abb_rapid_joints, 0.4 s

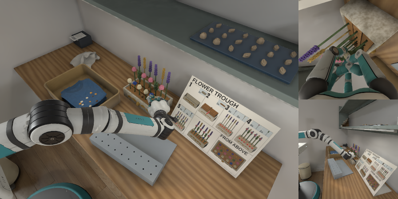R joints 24 72 56 -97 -65 -35, 844 -100 134, 60 72 -35, -77 63 -3, 25, tips 0 -16 149, -11 3 116, 13 19 146, -13 18 146, 21 7 90. Torso joints 702. Base. Camera 379 -506 847, 46 46 -76, 72 -69 2
MoveAbsJ [23.9,71.8,56.2,-97.5,-65.2,-35.1], vmax, fine, tool0;
g_MoveTo 24.8;
Set_thumb [0.0,-16.1,148.9];
Set_index [-10.9,3.4,115.6];
Set_middle [13.2,18.5,145.7];
Set_ring [-13.0,18.0,145.8];
Set_little [20.6,6.6,90.2];
Set_torso [701.9];
Set_base [0.0,0.0,0.0];

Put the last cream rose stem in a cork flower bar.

g_MoveTo 35.4;
Set_thumb [0.0,-24.3,148.8];
Set_index [-13.8,4.4,110.7];
Set_middle [16.0,22.4,145.7];
Set_ring [-15.8,21.8,145.7];
Set_little [20.0,6.9,93.6];
Set_base [0.2,0.0,0.0];
